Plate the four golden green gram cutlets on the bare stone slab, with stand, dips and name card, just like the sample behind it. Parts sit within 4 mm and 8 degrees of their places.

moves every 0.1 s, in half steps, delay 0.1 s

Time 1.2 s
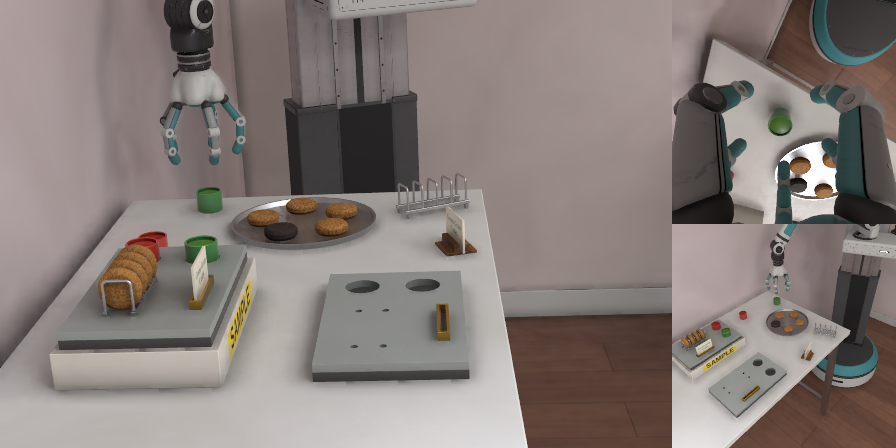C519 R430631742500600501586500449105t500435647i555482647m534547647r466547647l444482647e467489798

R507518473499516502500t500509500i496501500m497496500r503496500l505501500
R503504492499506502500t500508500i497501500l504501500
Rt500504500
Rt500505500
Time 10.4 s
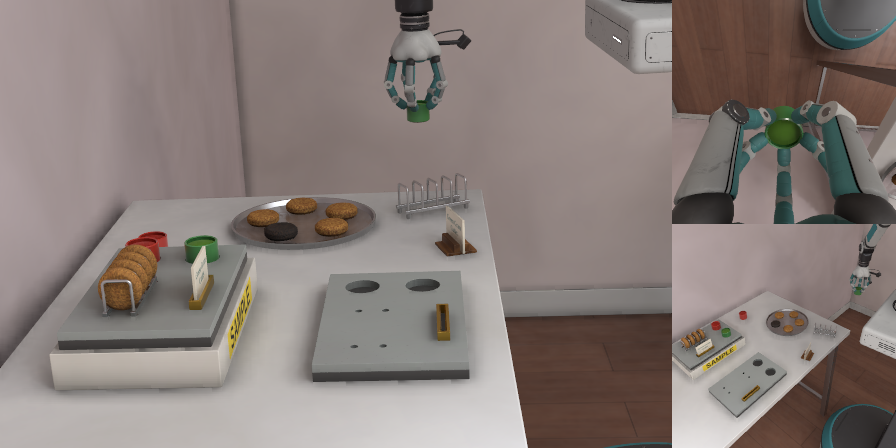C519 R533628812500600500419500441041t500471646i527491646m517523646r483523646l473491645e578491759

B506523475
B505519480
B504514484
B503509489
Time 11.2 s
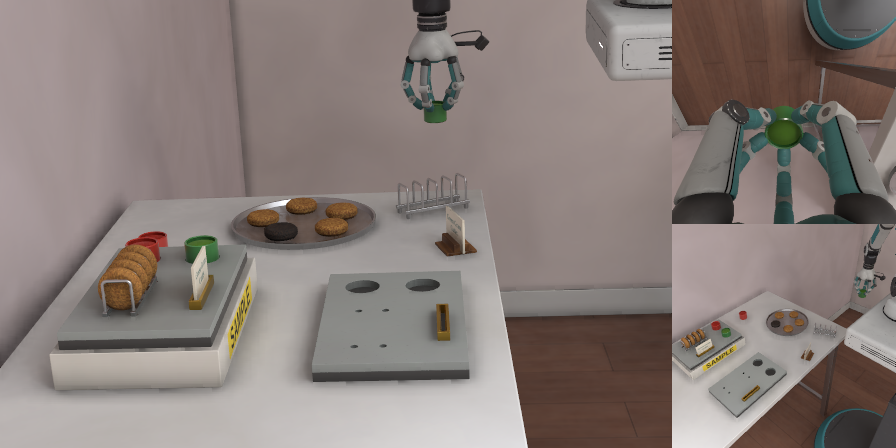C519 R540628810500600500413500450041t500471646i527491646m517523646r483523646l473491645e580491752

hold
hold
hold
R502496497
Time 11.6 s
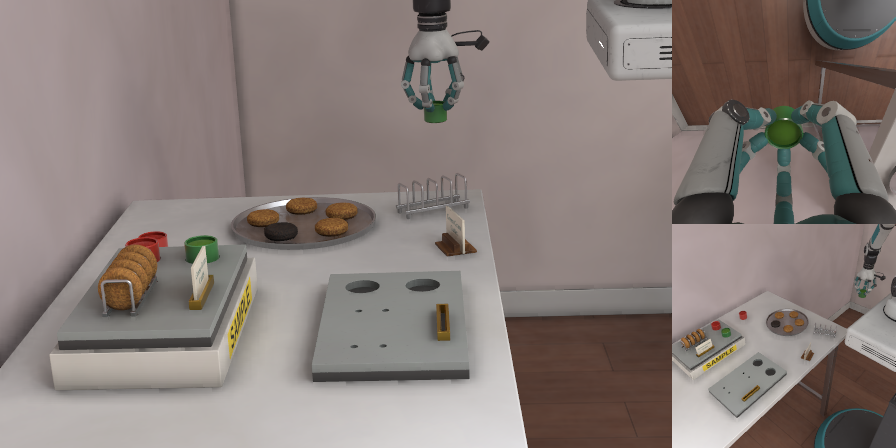C519 R540628810500600500414500450041t500471646i527491646m517523646r483523646l473491645e580491752

hold
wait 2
R500498478
R497498454
R492496419
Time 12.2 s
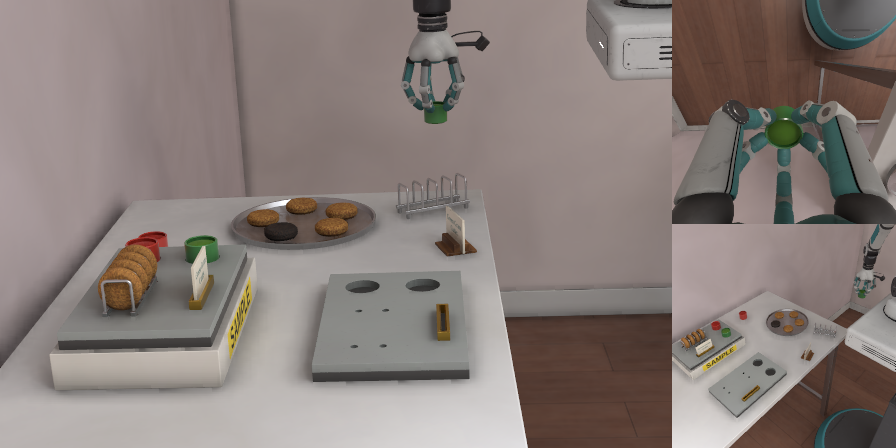C519 R540628807500600500413500450041t500471646i527491646m517523646r483523646l473491645e580490752

R487496392
R488496373
R487498367t500512495i487504495m492488494r507488495l513503495
R488498366
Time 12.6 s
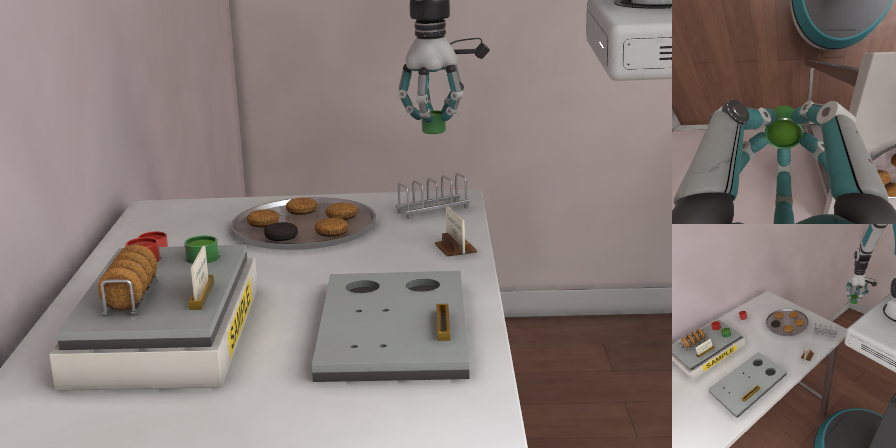C519 R537628783500600500413500450041t500471646i527491646m517523646r483523646l473491645e577483742

R488498366
R487498364499498502500
R486498366
R487498367
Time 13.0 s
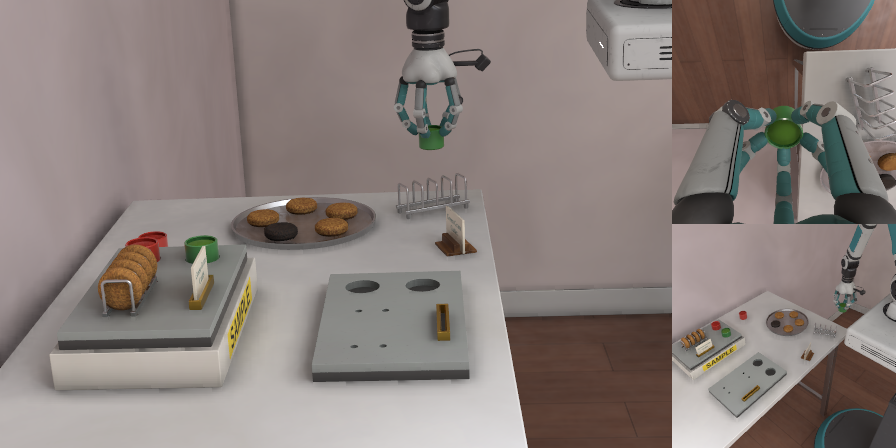C519 R534628754500600501414500449041t500471646i527491646m516523646r483523646l473491646e573476729

R487498367
R487498367498498499500
R486498366
R486498366
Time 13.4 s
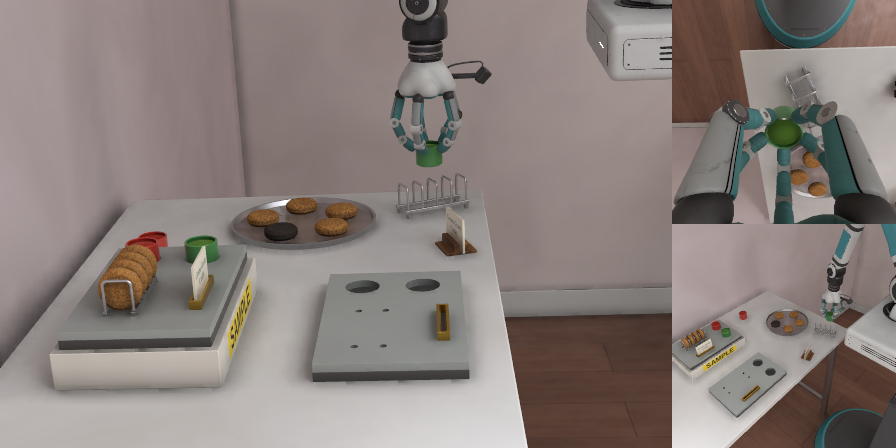C519 R531628726500600501414501449041t500471646i527491646m516523646r483523646l473491646e569472713

R486500366
R486500369
R484498368
R484498368
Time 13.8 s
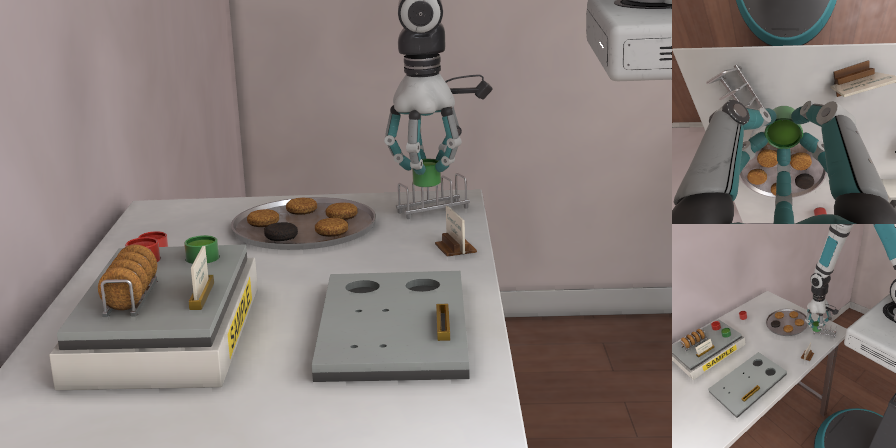C519 R528628697501600501414501449041t500471646i527491646m516523646r483523646l473491646e566471697

R484498368
R484502368
R484506368497498501500
R484510368
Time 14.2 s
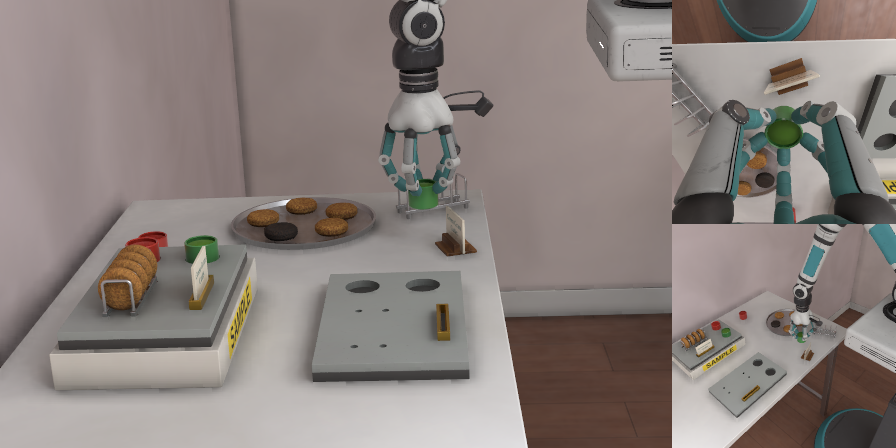C519 R524629668500600501414501448041t500471646i527491646m516523646r483523646l473491646e565473680

R486514369i487503494m493487494r508488493
R484516368
R483518369
R484516375
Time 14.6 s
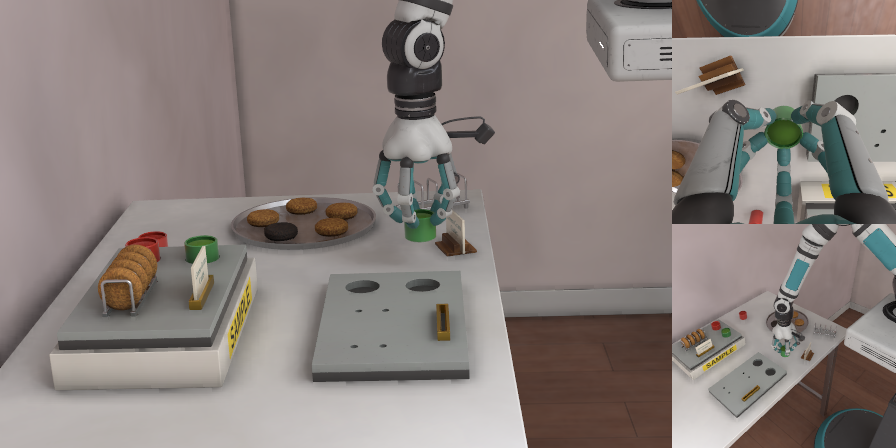C519 R521632640500600501415501448041t500471646i527490646m517523646r483523646l473490646e564479664

R488514384
R490510413
R494506445
R497502476
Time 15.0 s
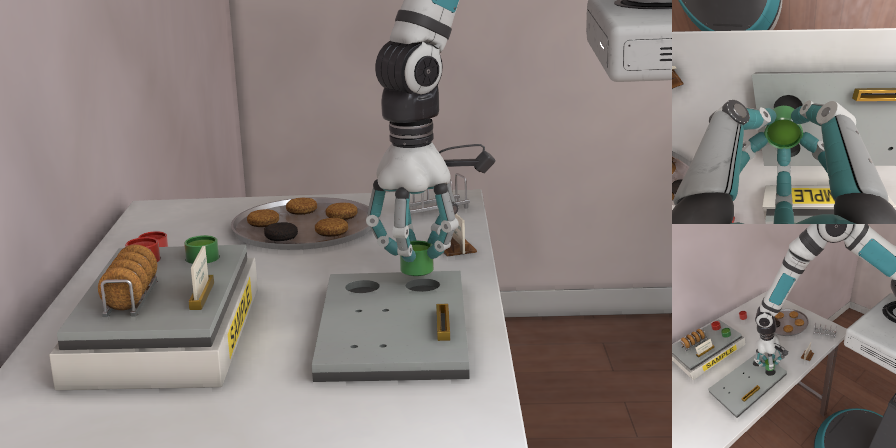C519 R518636618500600501415501448041t500471646i527490646m517523646r483523646l473490646e564487651

hold
R502498501
hold
hold
Rt500512494m493488494r507488494
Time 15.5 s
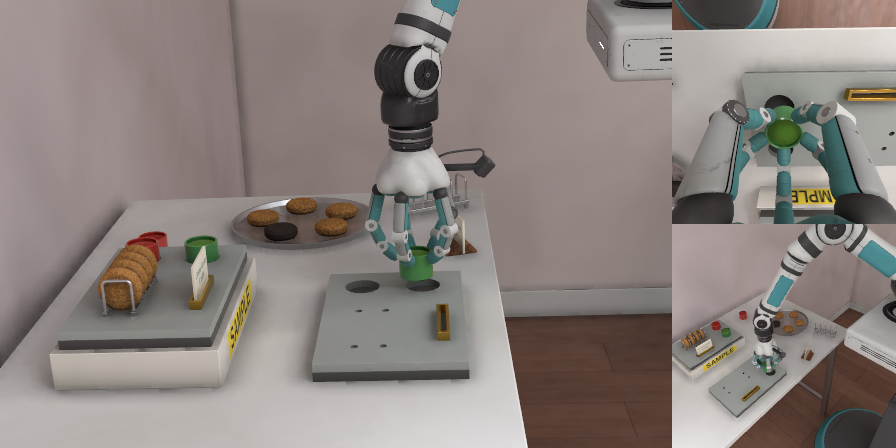C519 R518636615500600500415500448041t500471646i527490646m517523646r483523646l473490646e563489649

R502496504
R501496506
hold
hold
hold
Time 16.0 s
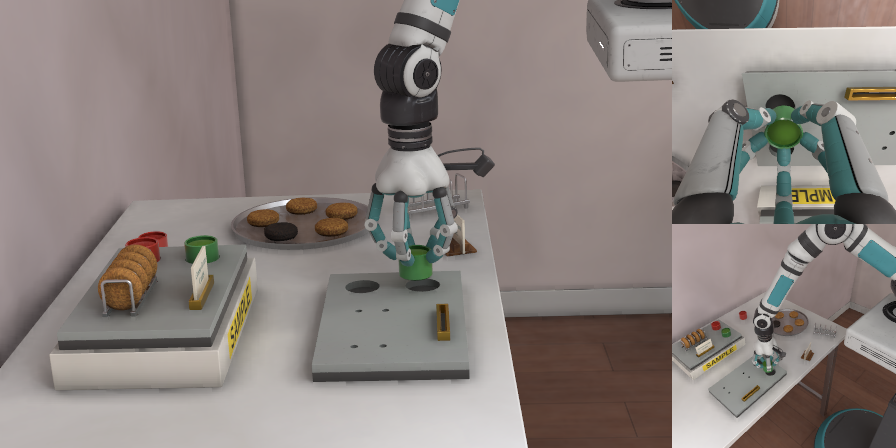C519 R518636616500600500415500448041t500471646i527490646m517523646r483523646l473490646e563488649

R505504506
R510512510
R512518511
R512520508
R507520505
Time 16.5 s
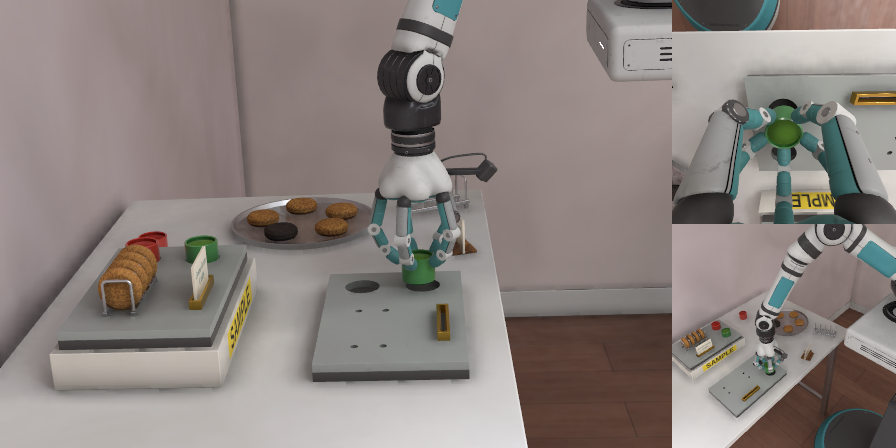C519 R519639617500600500415500448041t500471646i527490646m517523646r483523646l473490646e563489649

R503518502
R502516501
R501512503
hold
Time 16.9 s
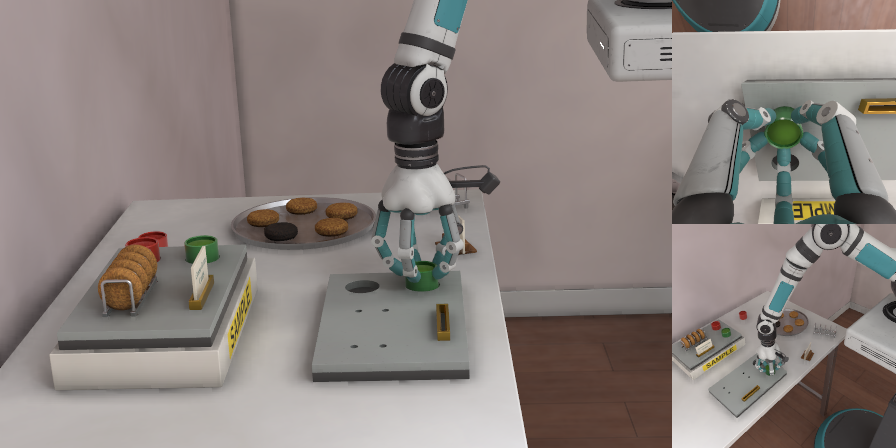C519 R520643617500600500415500448041t500471646i527490645m517522645r484522645l473490646e561492648

R502504501m492489495r506489495
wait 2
Rt500509496i490503496m494492496r505491496l510503496
Rt500503499i497501499m498497499r502497499l504501499
Rt500499500i501500500m501500500r500501500l499500500
Rm500501500
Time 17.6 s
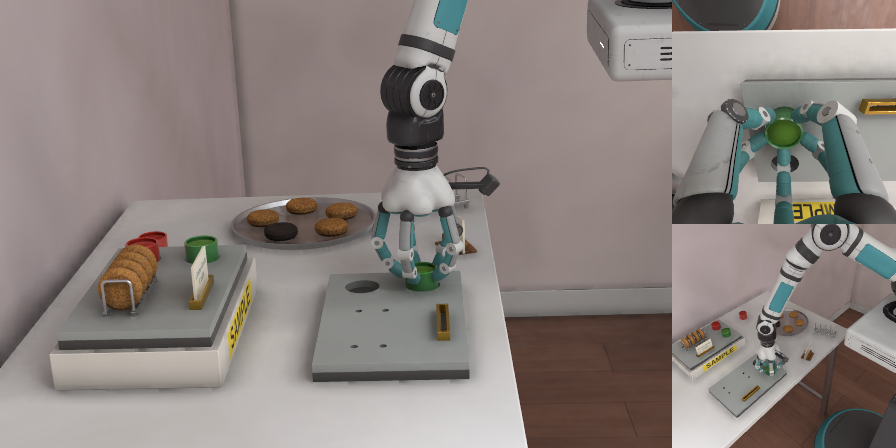C519 R519643617500600500415500448042t500470646i528490646m517523646r483523646l472490646e561493648

Rm500501500r499501500
Rt500499500i501500500m500501500l499500500
Rt500497500i503499500m502502500r498502500l497499500
Rt500493500i507498500m505506500r495506500l492498500
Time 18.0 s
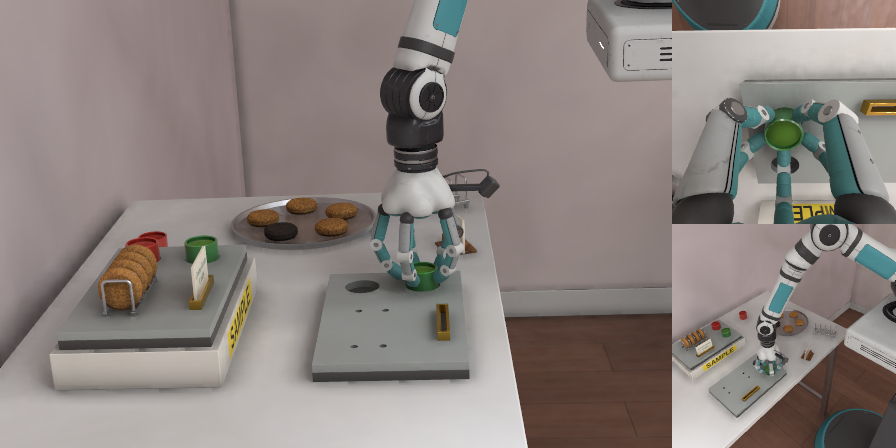C519 R519644617500600500415500448045t500468646i530489646m518524646r482524646l471490646e561493648

Rt500493500m505506500r495507500
Rt500496501i505499501m503505501r497505501
Rr498503501
hold
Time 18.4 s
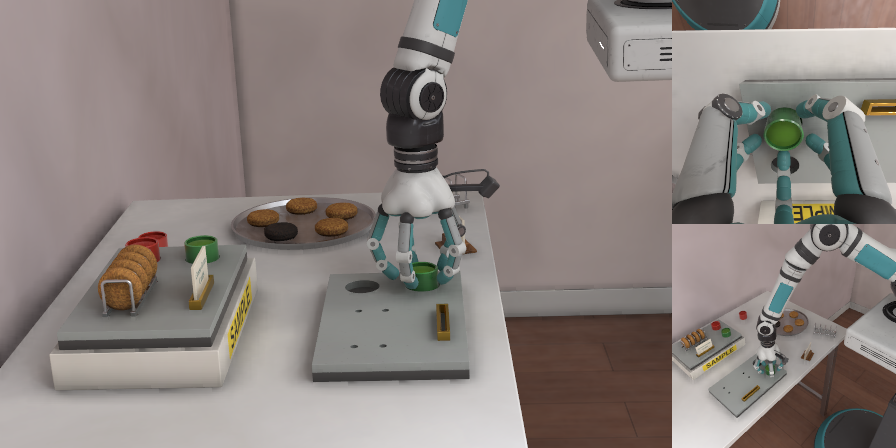C519 R519644617500600500415500448061t500461647i537488647m522531647r477531646l463488646e561493648

Rl499500501
Rm500501500
hold
R503496502t500499500i501500500m501501500r499501500
R502484504t500495500i505499500m503504500r497504500l496499500
R503470507t500492500i508498500m505506500r495507500l493498500
R506456526502508501500t500490500i510497500m506508500r494509500l490497500
R510450553502518501500t500489500i511497500m507509500r494509500l489497500
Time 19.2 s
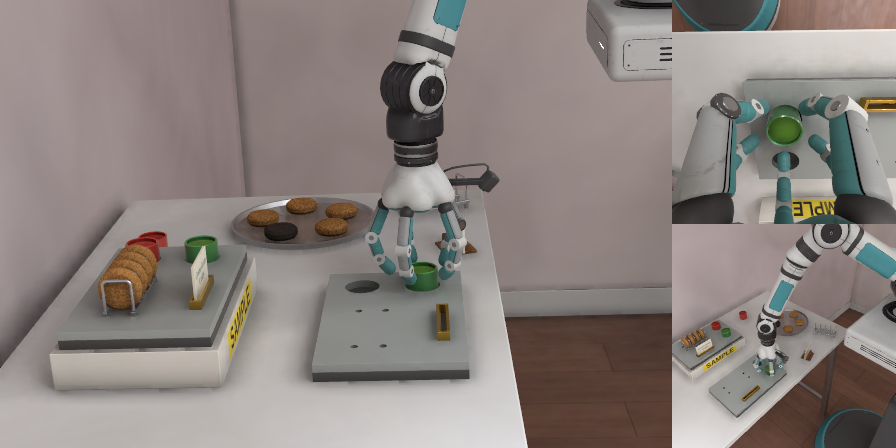C519 R520641618500600500415500448070t500457647i541487647m525534647r475534647l459487647e562491649

R513460587500528500500t500489500i511496500m507510500r493509500l489496500
R518476615500538500500t500489500i511496500m507510500r493509500l489496500
R521486629500542500500t500489500i511496500m507510500r493510500l489496500
R523488632500544500500t500489500i511496500m507509500r493510500l489496500
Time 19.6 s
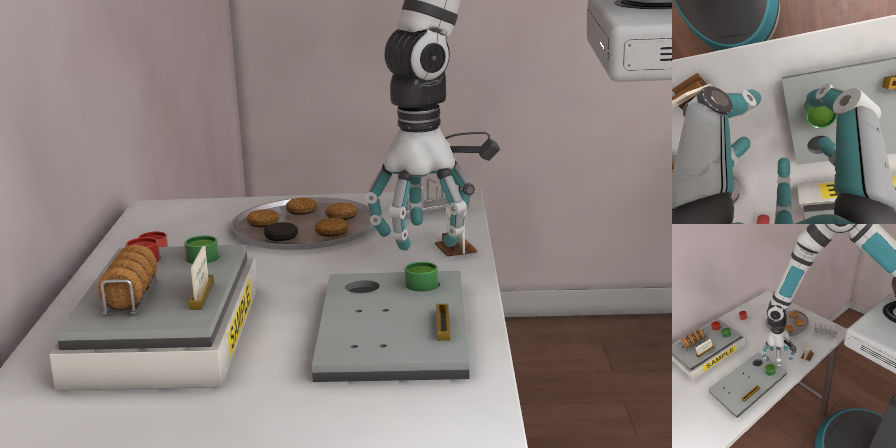C519 R522633635500600500406500466097t500443647i553483647m533546647r467545647l447483647e564481659

R522490634500546500500t500489500i511496500m507509500r493510500l489497500
R522494634500546500500t500489500i511497500m507509500r493509500l489497500
R522496634502544501500t500488499i511497499m507510499r493509499l489497499
R522496634503544499500i509497499m505508499r495507499l491497499
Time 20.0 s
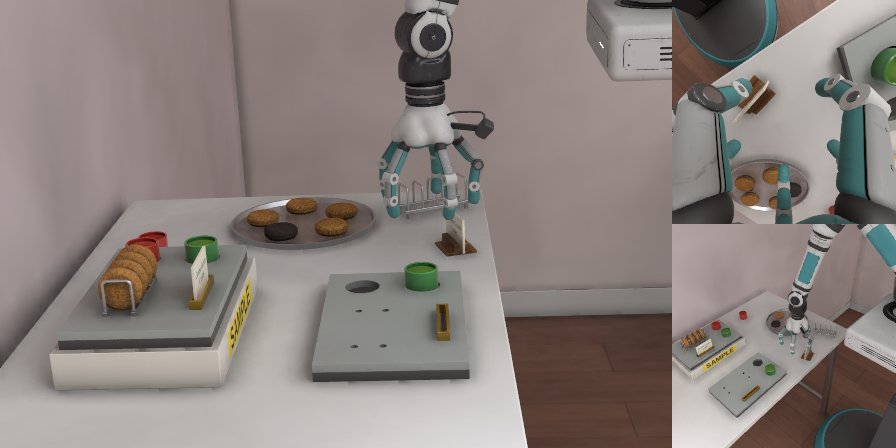C519 R526632663500600499400500499125t500429647i567478647m541557647r458557647l433478647e564475675

R522494634501544498500i506498500r497505500
R522494634500544500500t500498500i503499500
R522496630502542501500m501501500
R519498620503540499500
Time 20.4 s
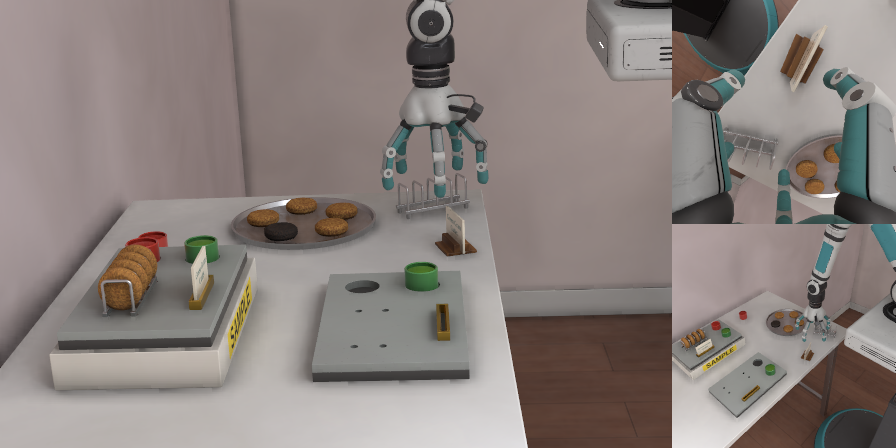C519 R531631692500600499405500532143t500421646i576475647m546564646r453565647l425476647e565472692

R515498591503530499500
R508498559502520501500
R505498528
R502498508
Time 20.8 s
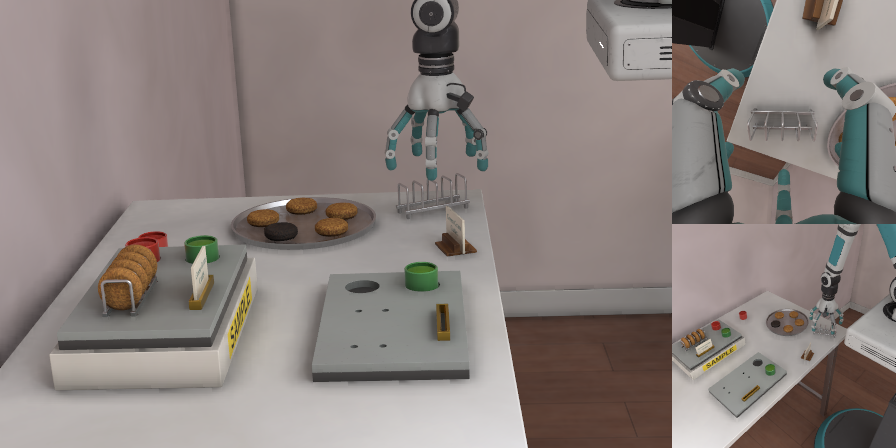C519 R534630712499600500415500553144t500420646i576475647m547565646r453565647l425476646e567472704

hold
hold
hold
hold
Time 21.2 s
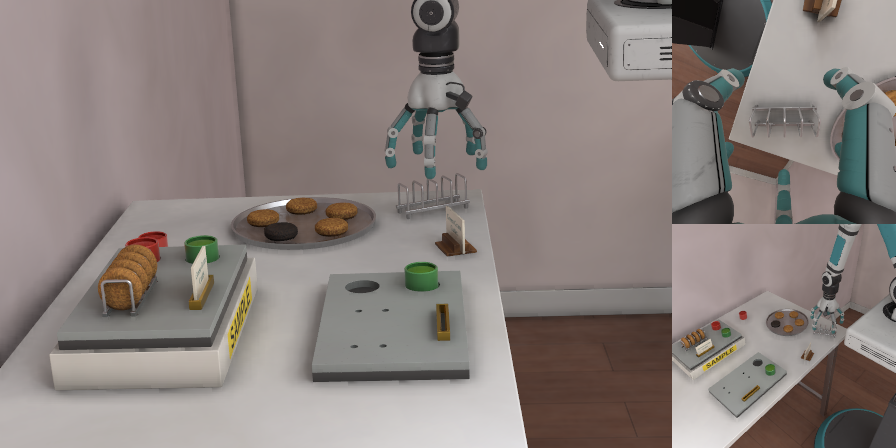C519 R534630713499600500415499553144t500420646i576475647m547565646r453565647l425476646e567472705

R501506503
R499516504
R499528504
R499534504
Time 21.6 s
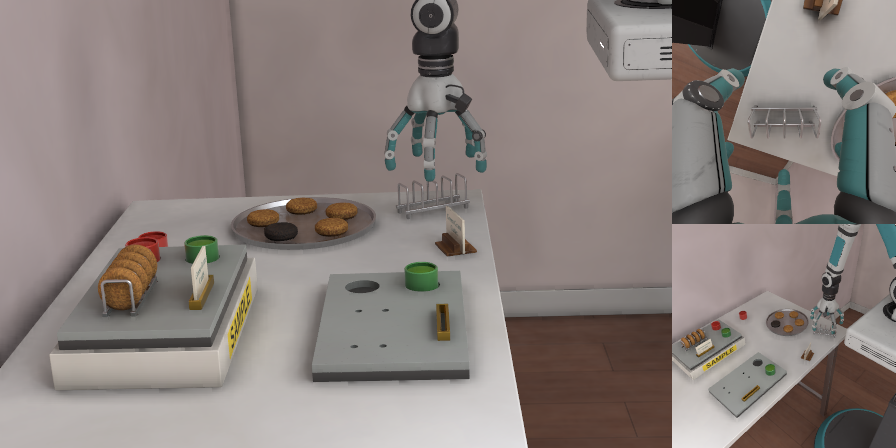C519 R534632713499600500415499553144t500420646i576475647m547565646r453565647l425476646e566473705

R501538503
R502536501500500500500
R502526501
R502516501500500500500
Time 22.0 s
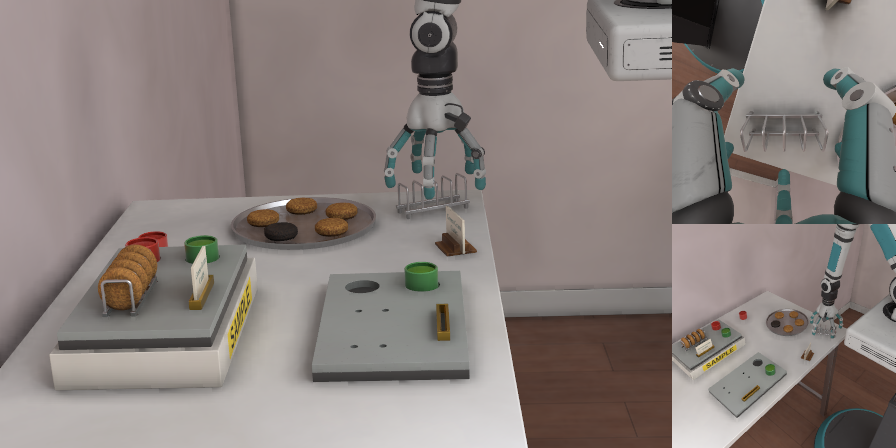C519 R533640713500600500415500553144t500420646i576475647m547565646r453565647l425476646e559479707

hold
hold
hold
hold
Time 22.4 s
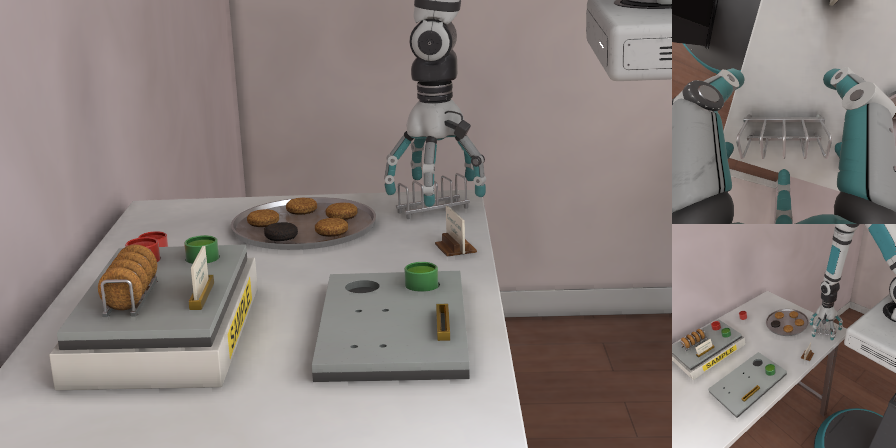C519 R533642713500600500415500553144t500420646i576475647m547565646r453565647l425476646e558481708

Rt500505500i497501500m498497500r502498500l504501500
Rt500508500i493502500m496494500r504495500l507502500
Rt500510500i491503500m494492500r505492500l510503500
Rt500509500i490503500m494491500r506491500l505502500
Rt500506500i495502500m497495500r502496500l505502500
Rt500504500i496502500m497496500r503496500l504501500
